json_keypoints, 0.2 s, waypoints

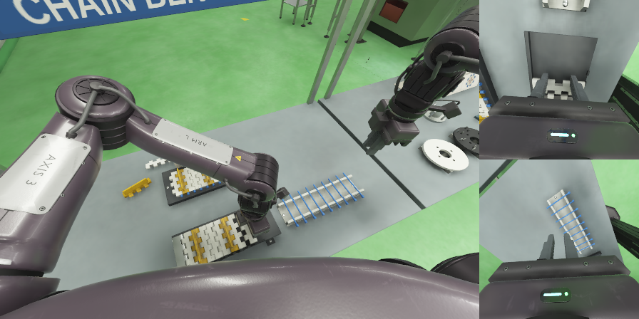R 421 -400 247, 0 0 -100, -99 17 0, 19. L 291 -60 60, -1 0 -100, -96 -29 1, 44. Base. Camera 126 -10 666, 56 -5 -83, -8 -100 0
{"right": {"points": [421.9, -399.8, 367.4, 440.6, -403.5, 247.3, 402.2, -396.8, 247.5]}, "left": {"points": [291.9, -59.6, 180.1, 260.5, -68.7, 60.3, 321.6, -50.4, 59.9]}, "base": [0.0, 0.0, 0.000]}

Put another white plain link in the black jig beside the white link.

{"right": {"points": [422.8, -399.0, 367.5, 441.4, -402.8, 247.4, 402.9, -396.1, 247.6]}, "left": {"points": [288.9, -49.2, 180.1, 262.2, -57.0, 60.3, 313.6, -41.5, 59.9]}, "base": [-0.3, -0.2, 0.001]}
